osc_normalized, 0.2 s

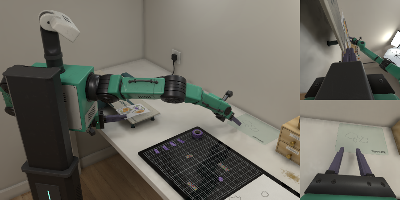R 357 -726 46, 50 -53 -68, -71 -70 2, 40. L 253 -201 78, 32 -95 2, -7 0 100, 0. Camera -912 -535 841, 86 15 -49, 17 -98 0

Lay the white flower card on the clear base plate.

[0.046, -0.103, -0.033, 0.071, 0.044, 0.000, 0.01, 0.097, 0.047, -0.021, -0.003, 0.013, 0.049, 0.95]
